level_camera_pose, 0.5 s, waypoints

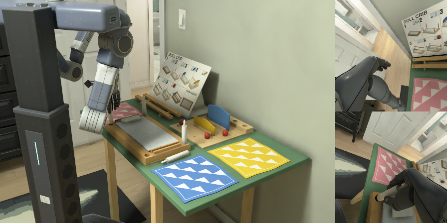R -287 665 1572, 0 100 2, -19 -2 98, 14, tips 16 31 124, 21 61 126, 4 60 125, -13 54 121, -28 56 109. L -299 446 1865, 0 100 2, -37 2 -93, 96, tips 15 12 123, 21 -106 124, 4 -106 125, -13 -107 122, -28 -104 102. Base. Camera 783, 0 40 92, 100 0 0
R428666643500600502481498598014t500500500i500500500m500500500r500500500l500500500 L425612716500600502463502407096t500500500i500500500m500500500r500500500l500500500 B500500500

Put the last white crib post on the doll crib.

R429668643496600500481499598000t501515495i499490497m500494497
